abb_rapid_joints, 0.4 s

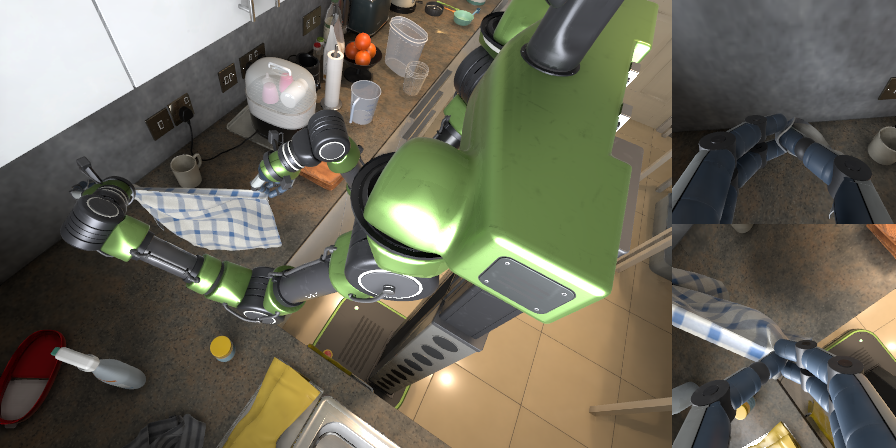R joints -50 17 135 -8 -98 162, 420 98 1256, 36 -1 -93, -52 -83 -20, 0, tips 0 -7 144, 12 0 145, -12 4 147. L joints 21 27 100 55 -90 55, 742 331 1259, 88 0 -48, -9 -98 -15, 0, tips 0 4 144, 12 -6 147, -12 -3 146. Torso joints 774. Base. Camera 63 467 1903, 23 -49 -84, -84 -53 9
T_ROB_R: MoveAbsJ [-50.2,16.7,135.1,-8.0,-97.9,162.3], vmax, fine, tool0;
T_ROB_R: g_MoveTo 0.0;
T_ROB_R: Set_thumb [0.0,-6.9,144.3];
T_ROB_R: Set_index [11.5,0.5,145.1];
T_ROB_R: Set_middle [-11.5,3.9,146.7];
T_ROB_L: MoveAbsJ [21.0,27.2,100.2,54.6,-90.0,55.3], vmax, fine, tool0;
T_ROB_L: g_MoveTo 0.0;
T_ROB_L: Set_thumb [0.0,3.9,144.4];
T_ROB_L: Set_index [11.5,-6.1,147.2];
T_ROB_L: Set_middle [-11.5,-3.3,145.6];
Set_torso [774.0];
Set_base [0.0,0.0,0.0];

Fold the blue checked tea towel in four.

T_ROB_R: MoveAbsJ [-50.5,16.6,135.5,-8.2,-98.1,162.4], vmax, fine, tool0;
T_ROB_R: g_MoveTo 0.1;
T_ROB_R: Set_thumb [0.0,19.8,127.5];
T_ROB_R: Set_index [11.5,-18.0,133.7];
T_ROB_R: Set_middle [-11.5,-19.8,133.0];
T_ROB_L: MoveAbsJ [21.0,27.1,100.6,54.6,-90.0,55.4], vmax, fine, tool0;
T_ROB_L: Set_thumb [0.0,-23.5,126.3];
T_ROB_L: Set_index [11.5,18.1,134.0];
T_ROB_L: Set_middle [-11.5,16.9,133.9];
Set_base [0.7,0.0,0.0];
